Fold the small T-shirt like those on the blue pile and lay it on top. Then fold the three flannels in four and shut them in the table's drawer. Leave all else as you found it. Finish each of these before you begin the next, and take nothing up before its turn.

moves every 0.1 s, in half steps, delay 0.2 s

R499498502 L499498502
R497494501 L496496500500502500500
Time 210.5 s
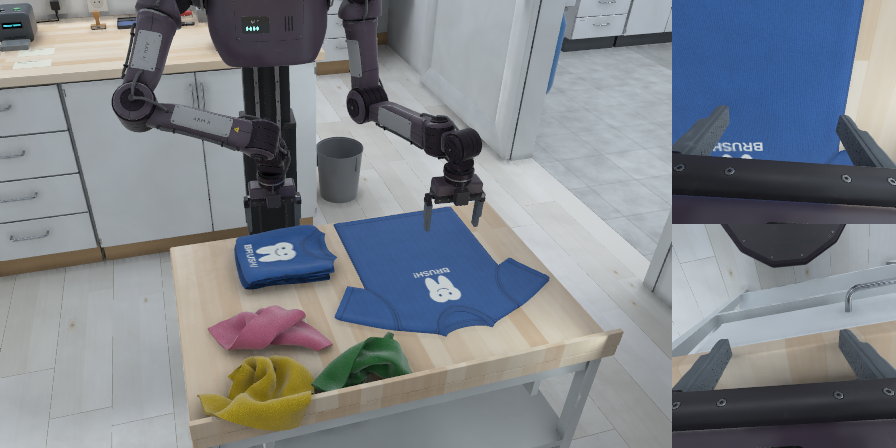C535 R463729576500600500598500519110e391644570 L572713557500600500598500519110e522667633

R497488501500498500500 L491494500500506500500
R496478500500494500500e499486488 L486488498500510500500
R496468500500490500500e501472476 L479484497500516500500
R494460499500486500500e502462468 L474480494498522499500
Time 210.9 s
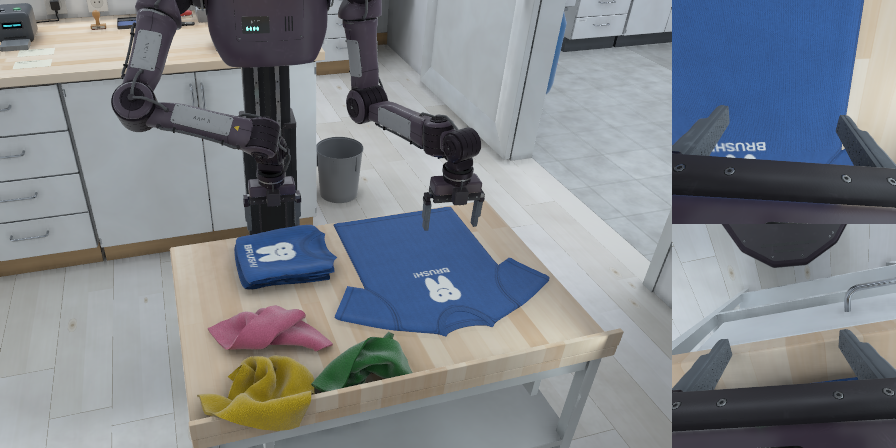C535 R463727575500600500598500520110e391643569 L571713557500600500599500516110e522667633

R492456498500484500500e500458467 L470478494500526500500
R490454497500484500500e500454467 L466476492500528500500
R490454497500482500500e501452470 L465476490500528500500
R490458497500482500500e502454472 L467480491500528500500
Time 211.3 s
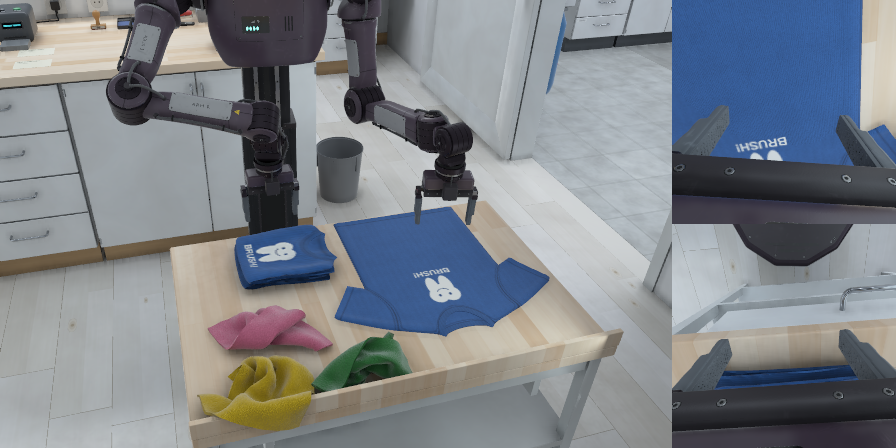C535 R462718575500600500595500530110e391636564 L565708555500600500600500499110e520667633

R491464496500482500460e501454476 L468482493500528500460
R489472495500480500460e500454478 L469486494500528500460
R486480491500480500460e498454481 L472488493500526500460
R485484486500478500460e494456484 L472490493500526500500
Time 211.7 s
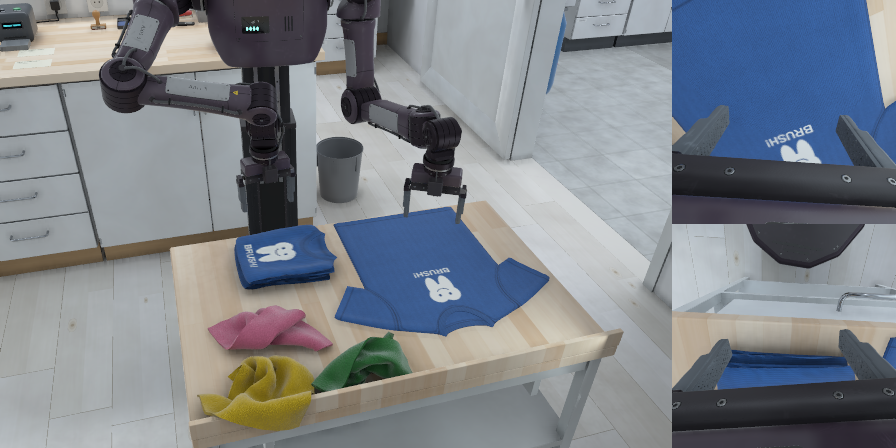C535 R460709573500600500589500545106e391623556 L558704553500600500597500474110e518667633

R482484478500474500460e489454486 L470488492500528500460
R478484472500470500473e486448487 L468490493500530500466
R475484468500468500500e484444488 L469490492500530500500
R474484463500466500500e481452493 L467490491500530500500
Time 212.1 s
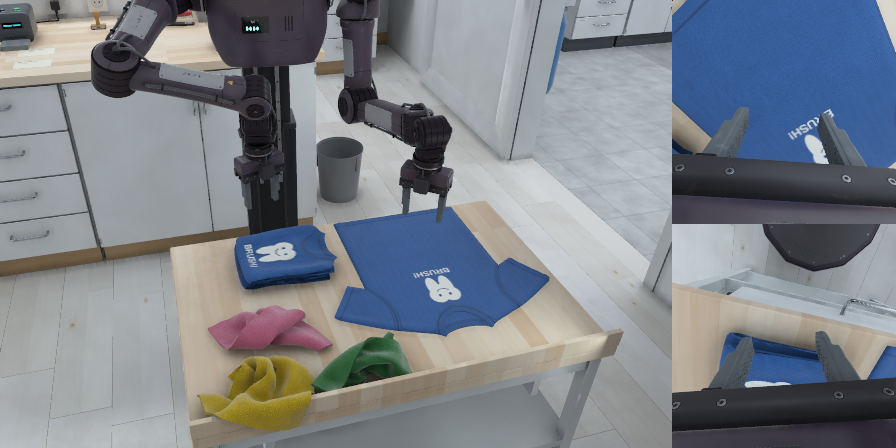C535 R456706569500600500579500562050e388613553 L551702551500600500589500455070e516667632

R472484457500466500500 L466490492499532502500
R469486454500464500500 L466490492499532502500
R468488451500462500500 L467492491500532500500
R469488449500462500500 L469492492500532500500
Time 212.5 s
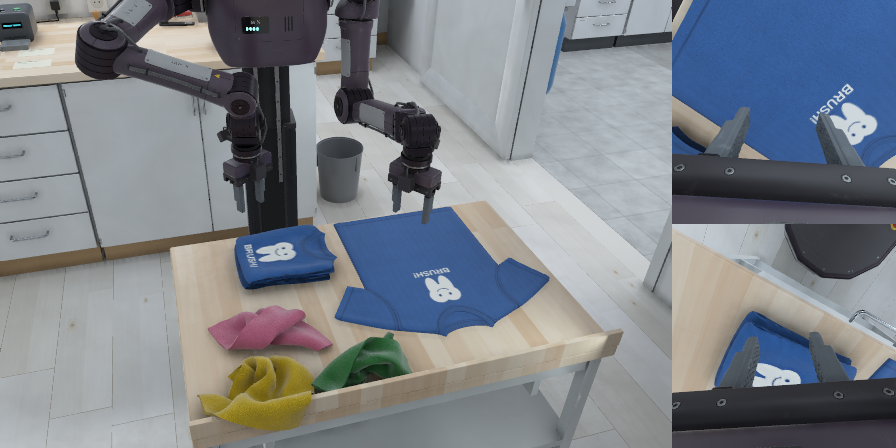C535 R450703559500600500559500580050e383604553 L544700549500600500576500435053e513667631

R469488449500462500500 L468492493500532500500
R469488449500462500500 L469492494500532500500
R470488448500462500500 L470492492500532500500
R470488448499464502500 L470494492500530500500
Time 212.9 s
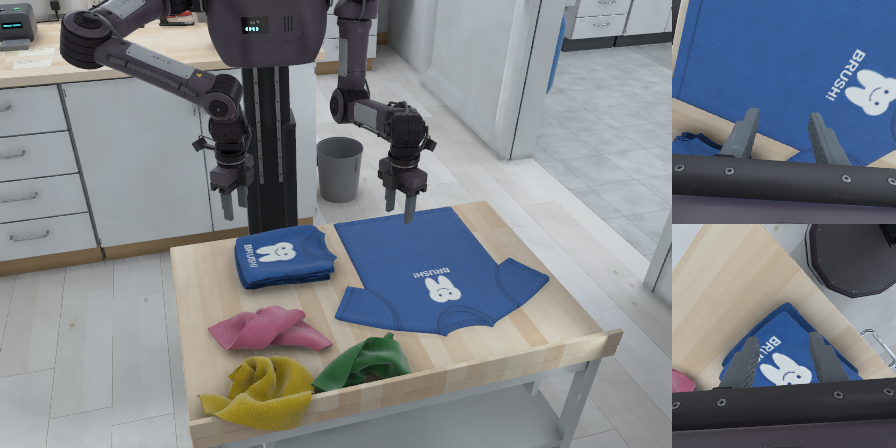C535 R444701549500600500537500593050e378601554 L538699547500600500560500420050e511667630

R471490450497466501500 L472494493500528500500
R472492453498466499500 L476494495499526502500
R473492458500468500500 L478494496499524502500
R477492460500472500500 L480494495498520499500
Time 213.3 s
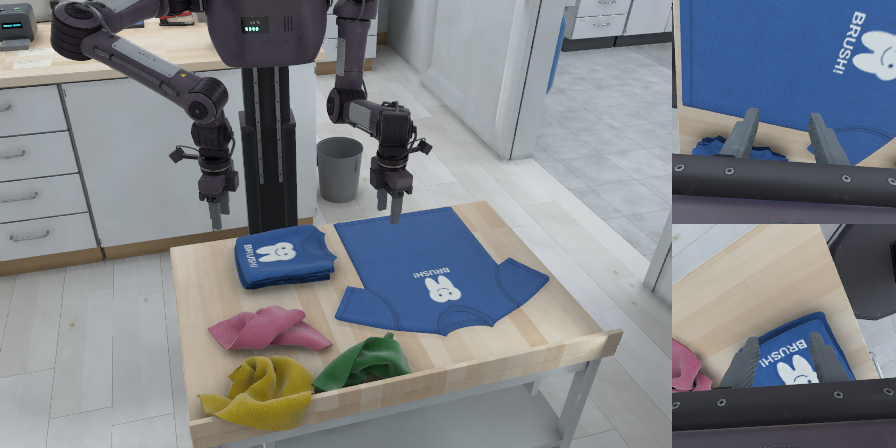C535 R437699536500600500507500600050e373596555 L531698545500600500538500408050e508666628

R480492464500476500500 L482496496498518499500
R483494470500480500500 L486496498500516500500
R485496475497482501500 L487496498500514500500
R488496483497488501500 L491498500500510500500
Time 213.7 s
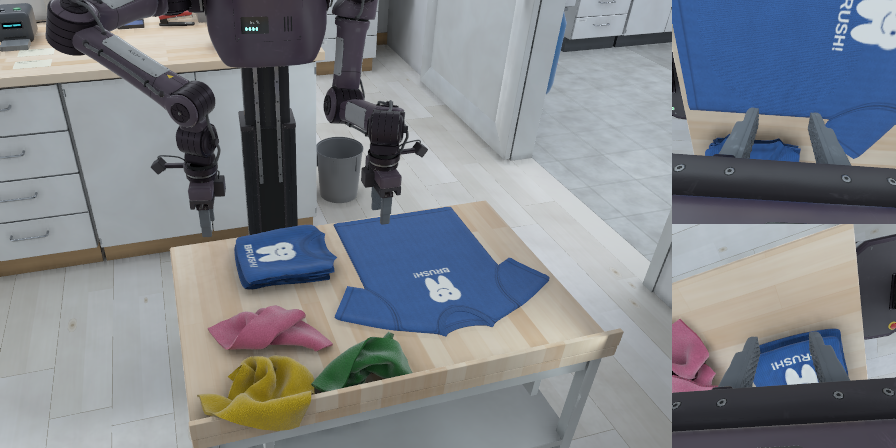C535 R432697528500600501488500599050e372594556 L527697544500600500524500403050e507666627

R494496490500492500500 L495498502500506500500
R497496496 L497498501
R500498500
hold
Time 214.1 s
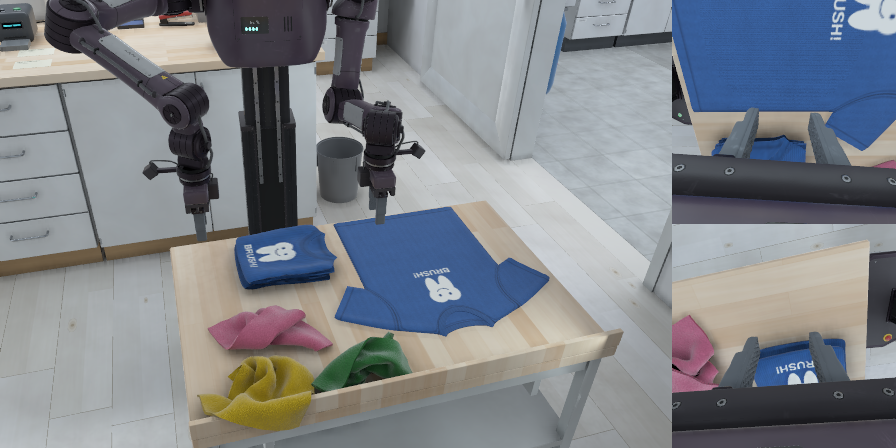C535 R430697525500600500481500598050e372594556 L526697543501600500519500402050e506666627

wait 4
R502498505 L502498505
hold
hold
hold
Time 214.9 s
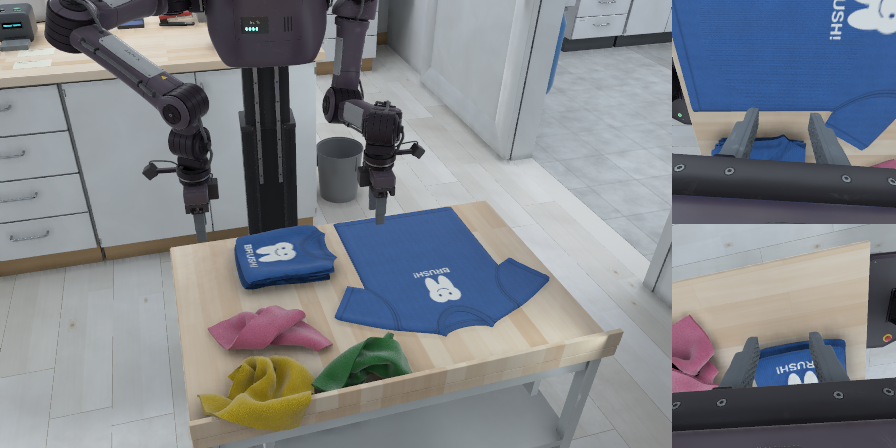C535 R430697525500600500481500598050e372594556 L526697543500600500519500402050e506666627

E503500
E520499
E549496
E583494
E611492
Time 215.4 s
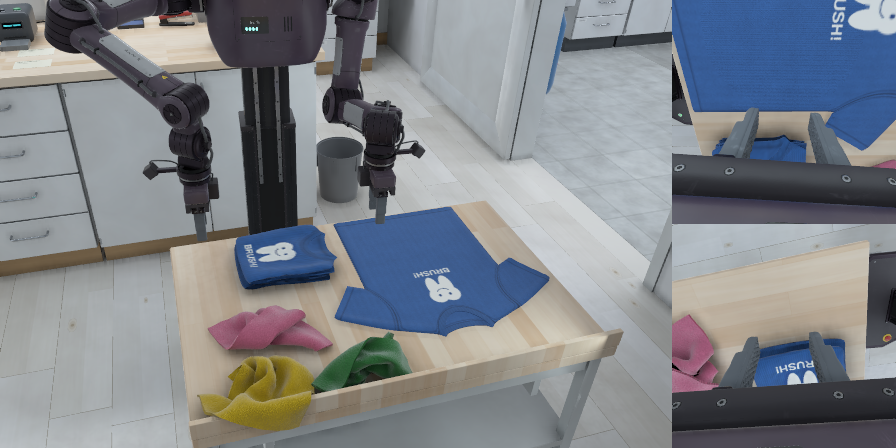C535 R430697525500600500481500598050e372594556 L526697543500600500519500402050e506666627

E627491
E627491
E612492
E584494
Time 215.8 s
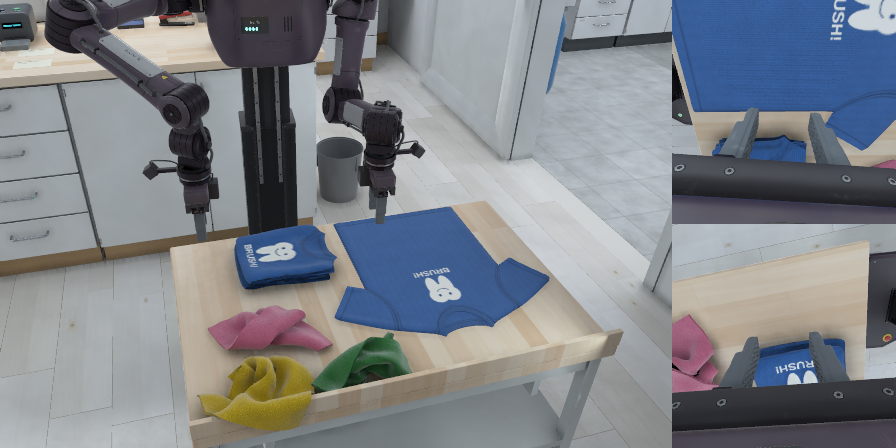C535 R430697525500600500481500598050e372594556 L526697543500600500519500402050e506666627

hold
hold
hold
hold
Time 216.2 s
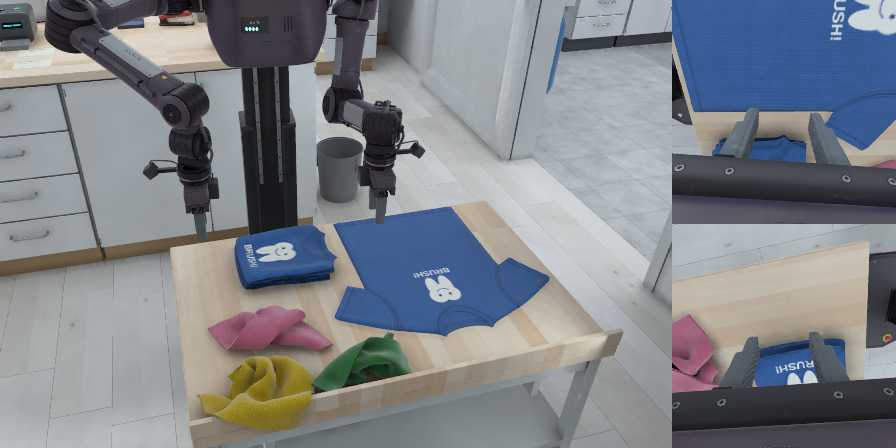C535 R430697525500600500481500598050e372594556 L526697543500600500519500402050e506666627

hold
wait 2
E497500
E480502
E452505
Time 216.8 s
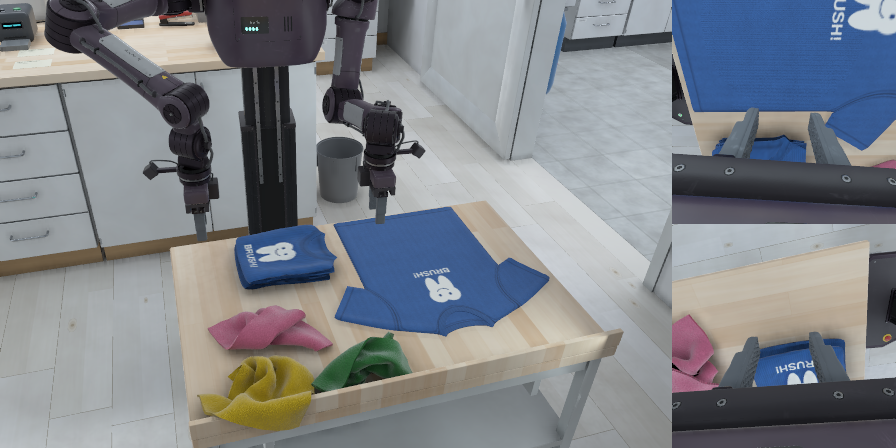C535 R430697525500600500481500598050e372594556 L526697543500600500519500402050e506666627

E418508
E388510
E367512
E357513
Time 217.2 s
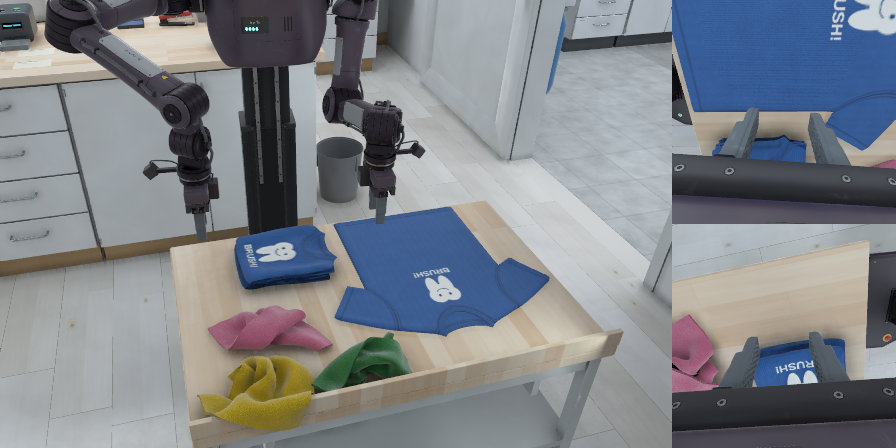C535 R430697525500600500481500598050e372594556 L526697543500600500519500402050e506666627

E360513
E374512
E400509
E434506
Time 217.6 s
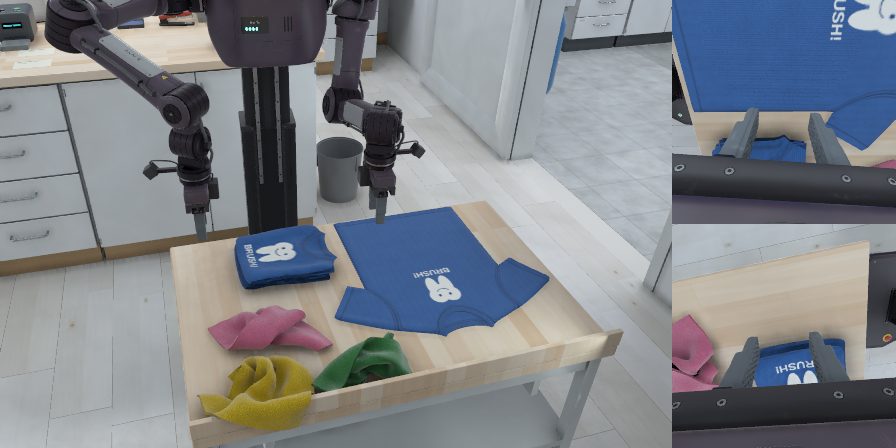C535 R430697525500600500481500598050e372594556 L526697543500600500519500402050e506666627

hold
hold
hold
hold
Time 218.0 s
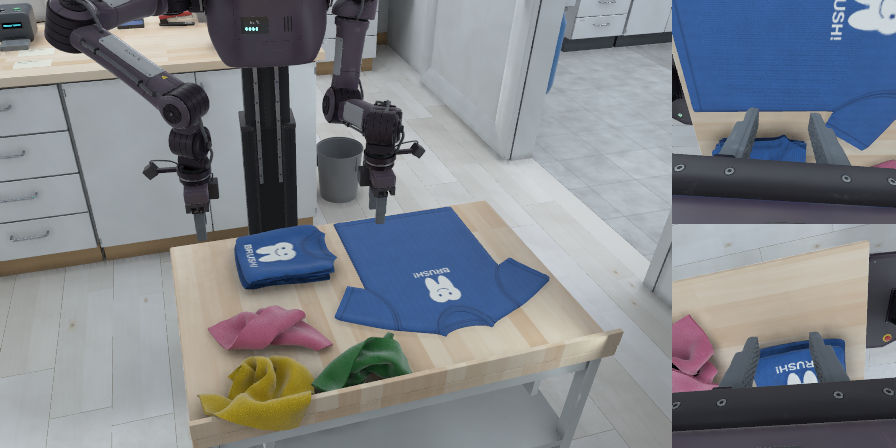C535 R430697525500600500481500598050e372594556 L526697543500600500519500402050e506666627

hold
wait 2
Le510500500
Le518502503
Le520502504
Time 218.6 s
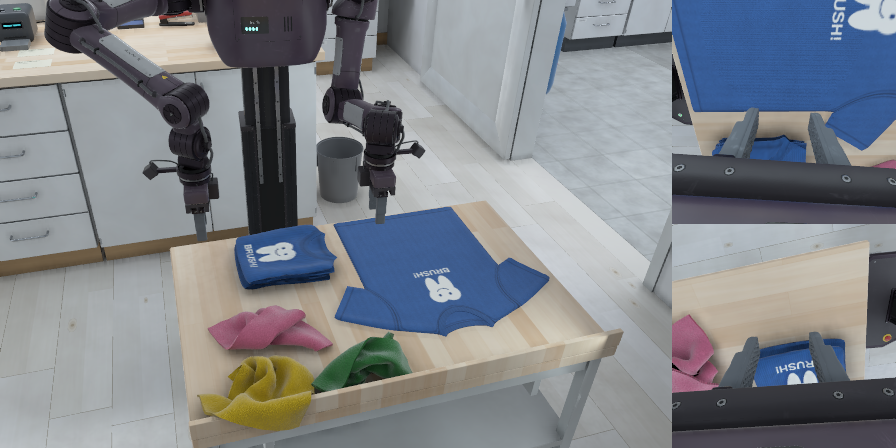C535 R430697525500600500481500598050e372594556 L526697543500600500519500402050e506666627

hold
hold
hold
B500501500
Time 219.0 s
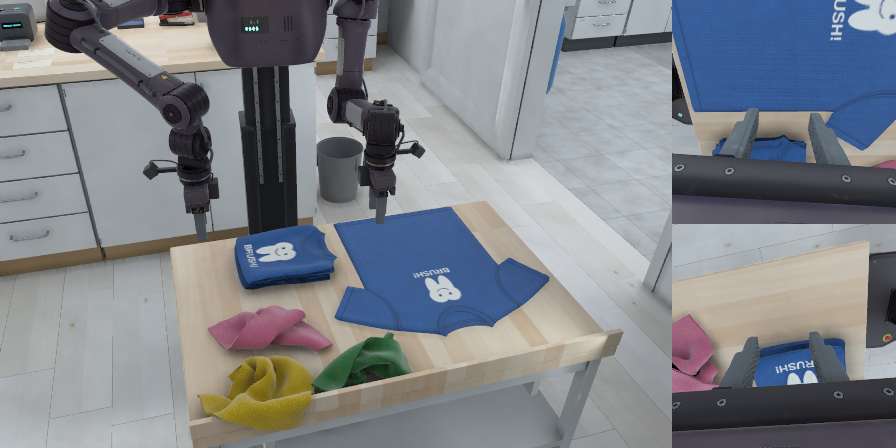C535 R430697525500600500481500598050e372594556 L526697543500600500519500402050e509666628

B500505500
B500511500
B499519500
B499526499
B499532499
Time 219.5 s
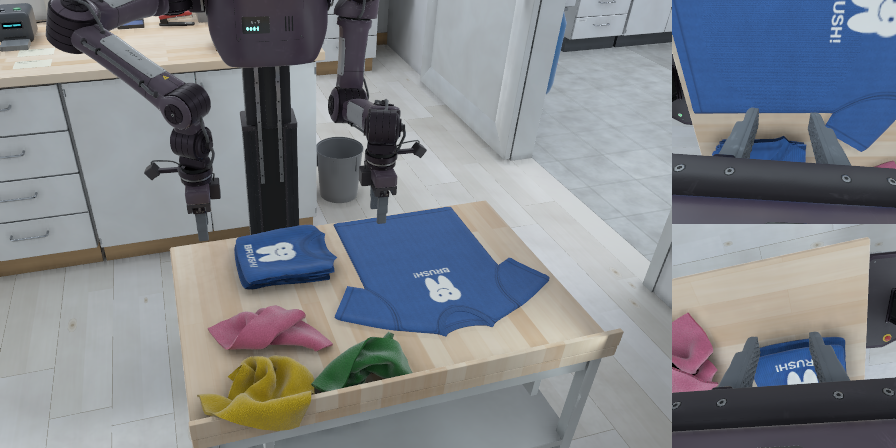C535 R432697525501600500481500598050e374594556 L527696544501600500519500402050e511666629

B499537499
B498543500
B498548499
B498553499
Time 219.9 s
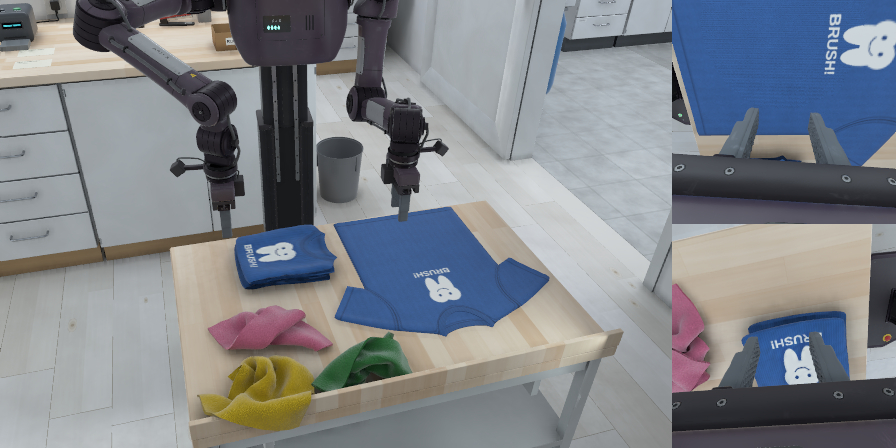C535 R447697529500600500482500598050e392594560 L543697547500600500519500402050e529666633

B499557499
B498561499
B498564499
B498566499
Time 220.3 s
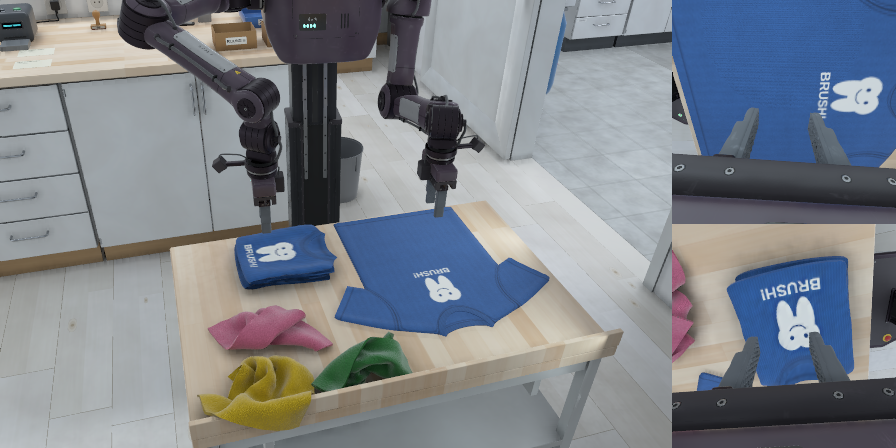C535 R467697534500600500482500598050e409594565 L563697551501600500519500402050e546666637

B498567499
B498568498
B498569498
B498569499
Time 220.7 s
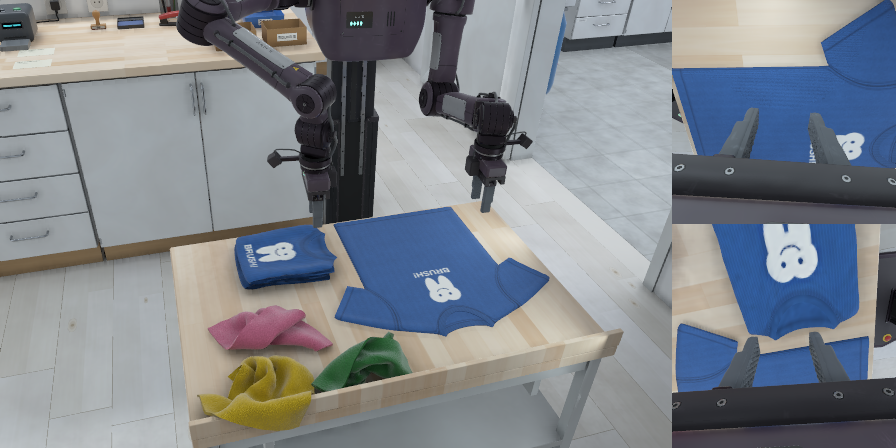C535 R499697541500600500482500598050e444594573 L594697558500600500518500402050e582666644

B498567499
B498566499
B498563499
B498560499
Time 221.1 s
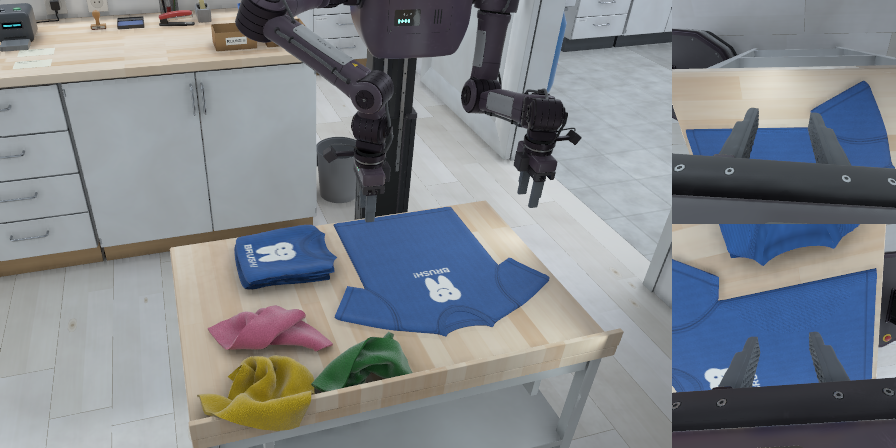C535 R528697547500600500483500599050e473594579 L623697564500600500518500402050e611666650

B498556499
R498498502 B498552499
B498547499
B499541499
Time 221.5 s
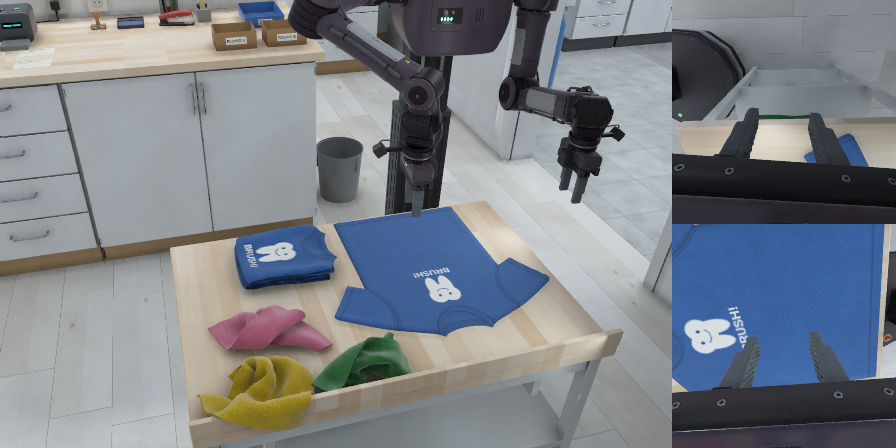C535 R550697552500600500483500599050e492594584 L646697569500600500518500402050e630666654

B499536499
B499530499
B499524500
B500517500
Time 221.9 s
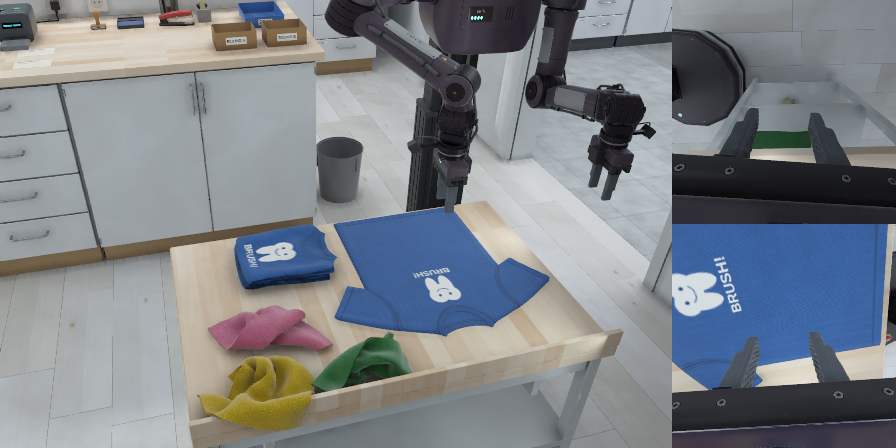C535 R570697556500600500483500599050e513594588 L666697573500600500517500402050e651666658

B500510500
L496498501 B500504499
B501504494
B504509485
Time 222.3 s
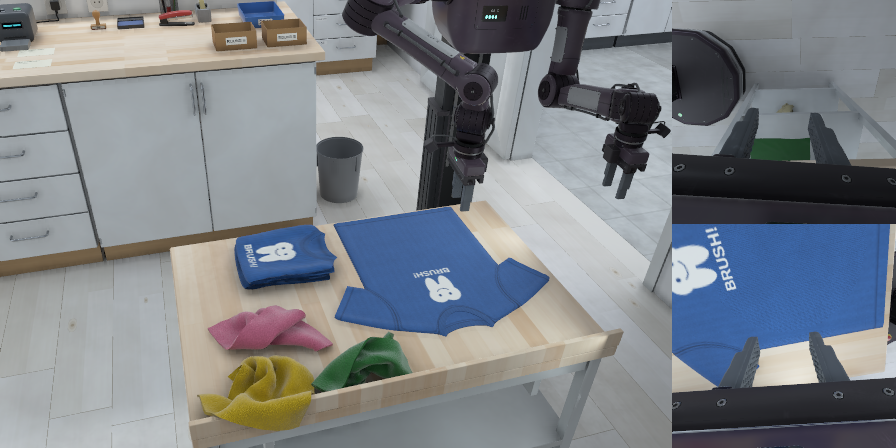C535 R576697557500600500483500599050e517594589 L672697574500600500517500401050e656666659

B507517475
B509524466
B512530457
B515535449
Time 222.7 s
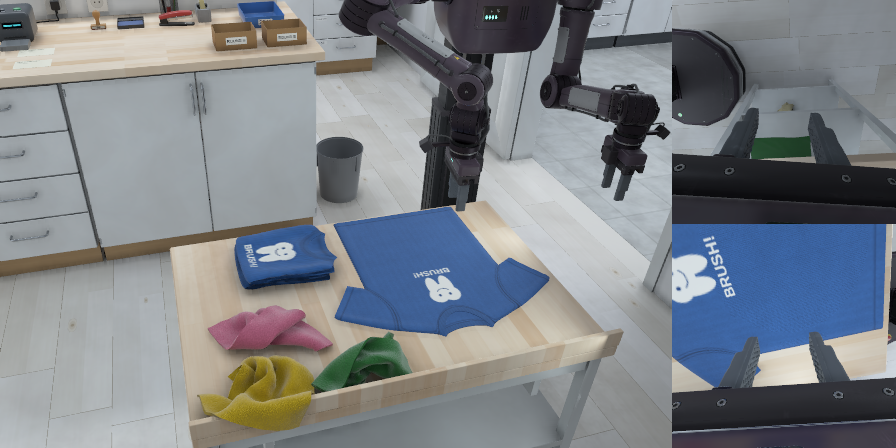C535 R573697558501600500489500599050e518594594 L670696569501600500512500401050e661666654

B517540442
B519543436
B521547430
B522549425
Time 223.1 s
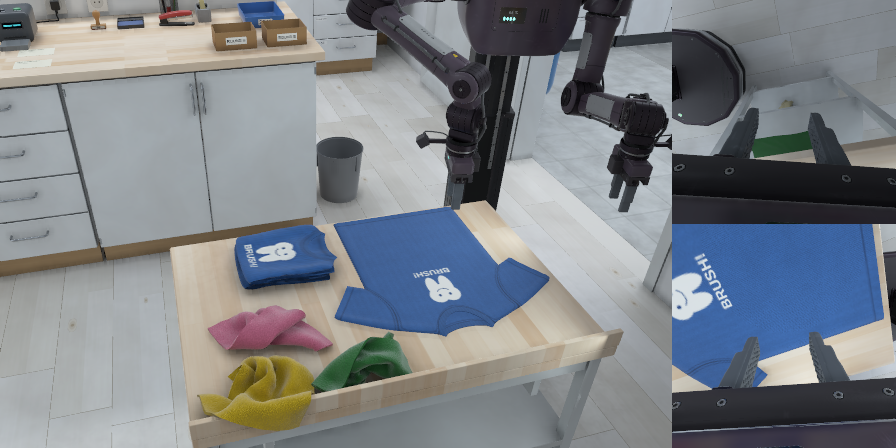C535 R571697559500600500503500600050e521594602 L669697557500600500498500400050e670666644

B523551423
B524553421
B524553420
B524553421
